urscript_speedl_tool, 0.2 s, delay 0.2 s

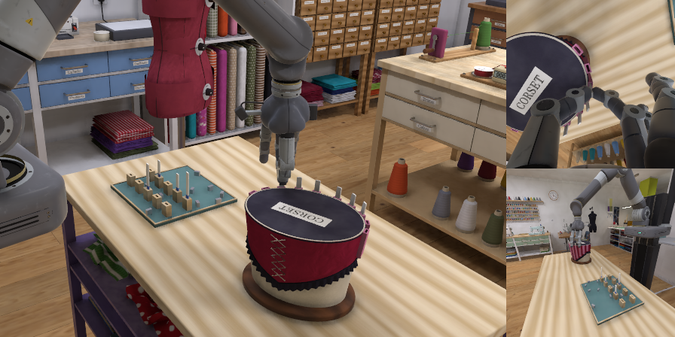R 82 522 1103, 2 100 -1, -8 1 100, 0, tips 0 -9 175, 30 95 176, 0 10 177, -30 95 176. Base. Camera 1520, 2 42 91, 100 -4 0

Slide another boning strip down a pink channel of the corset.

speedl(in_tool([0.000, 0.001, -0.004, 0.00, 0.00, 0.00]), a=5)
rq_move(255)
set_thumb([0.000, -0.094, 0.050])
set_index([0.000, 0.000, 0.000])
set_middle([0.000, 0.142, 0.085])
set_ring([0.000, 0.000, 0.000])
set_base([0.000, 0.000, 0.00])
